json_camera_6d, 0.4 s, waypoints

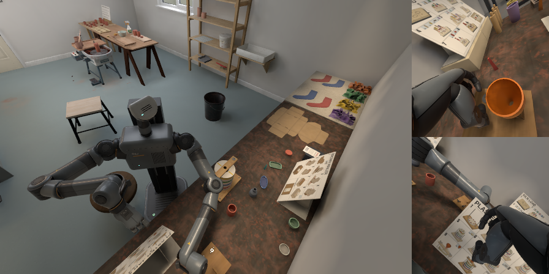R -301 389 777, -4 69 73, 81 44 -38, 14, tips 17 25 107, 26 67 109, 6 44 75, -13 40 67. L -70 746 788, -4 70 71, 11 -71 70, 17, tips 18 -23 107, 26 -69 109, 6 -44 75, -13 -40 67. Base. Camera 1859, 4 -69 -72
{"right": {"position": [-0.301, 0.389, 0.777], "rotation": [0.580, -0.576, 0.576, 0.813, 0.443, -0.377], "gripper": 0.014, "thumb": [0.017, 0.025, 0.107], "index": [0.026, 0.067, 0.109], "middle": [0.006, 0.044, 0.075], "ring": [-0.013, 0.040, 0.067]}, "left": {"position": [-0.070, 0.746, 0.788], "rotation": [-0.993, -0.108, 0.050, 0.112, -0.707, 0.698], "gripper": 0.017, "thumb": [0.018, -0.023, 0.107], "index": [0.026, -0.069, 0.109], "middle": [0.006, -0.044, 0.075], "ring": [-0.013, -0.040, 0.067]}, "base": [0.000, 0.000, 0.000]}

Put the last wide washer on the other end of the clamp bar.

{"right": {"position": [-0.301, 0.389, 0.777], "rotation": [0.580, -0.576, 0.576, 0.813, 0.443, -0.376], "gripper": 0.014, "thumb": [0.017, 0.024, 0.107], "index": [0.026, 0.067, 0.109], "middle": [0.006, 0.044, 0.074], "ring": [-0.013, 0.040, 0.067]}, "left": {"position": [-0.073, 0.762, 0.795], "rotation": [-0.993, -0.108, 0.049, 0.111, -0.707, 0.698], "gripper": 0.017, "thumb": [0.018, -0.023, 0.107], "index": [0.026, -0.069, 0.109], "middle": [0.006, -0.044, 0.075], "ring": [-0.013, -0.040, 0.067]}, "base": [0.000, 0.000, 0.000]}
